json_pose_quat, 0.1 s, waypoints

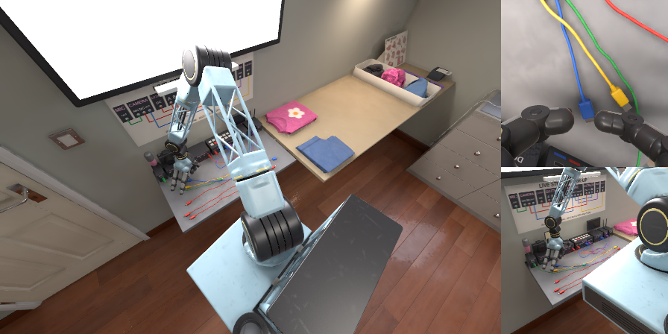R 678 -33 59, -3 5 -100, -38 93 6, 20, tips 0 -23 158, 30 125 157, 0 20 160, -30 124 158. Base. Camera -9 150 993, 41 -42 -81, -72 -69 0
{"arm": {"position": [0.678, -0.033, 0.059], "rotation": [0.011, 0.192, -0.981, -0.027], "gripper": 0.020, "thumb": [0.000, -0.023, 0.158], "index": [0.030, 0.125, 0.157], "middle": [0.000, 0.020, 0.160], "ring": [-0.030, 0.124, 0.158]}, "base": [0.000, 0.000, 0.000]}

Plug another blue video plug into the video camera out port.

{"arm": {"position": [0.677, -0.033, 0.047], "rotation": [0.016, 0.322, -0.946, -0.035], "gripper": 0.019, "index": [0.030, 0.121, 0.160], "middle": [0.000, 0.016, 0.158], "ring": [-0.030, 0.123, 0.159]}, "base": [0.000, 0.000, -0.001]}
